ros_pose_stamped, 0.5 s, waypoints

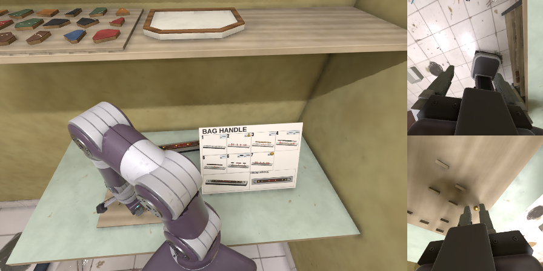R 340 -226 46, 0 0 -100, -95 32 0, 22. L 381 218 182, 0 0 -100, 0 -100 0, 94. Base. Head -64 47. Camera -23 -72 786, 30 -62 -73, -90 -44 0
right_pose: {position: {x: 0.3403, y: -0.2263, z: 0.0459}, orientation: {x: 0.583, y: -0.813, z: 0.002, w: 0.000}}
right_gripper: {position: 0.0216}
left_pose: {position: {x: 0.3809, y: 0.2183, z: 0.1822}, orientation: {x: -1.000, y: 0.000, z: 0.001, w: 0.000}}
left_gripper: {position: 0.0940}
base: {forward: 0.0000, left: 0.0000, turn_left: 0.000}
head: {pan: -1.114, tilt: 0.815}

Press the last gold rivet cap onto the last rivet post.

right_pose: {position: {x: 0.3436, y: -0.2163, z: 0.0248}, orientation: {x: 0.583, y: -0.813, z: 0.001, w: 0.000}}
left_pose: {position: {x: 0.3812, y: 0.2187, z: 0.1819}, orientation: {x: -1.000, y: 0.000, z: 0.001, w: 0.000}}
base: {forward: 0.0001, left: -0.0001, turn_left: 0.000}
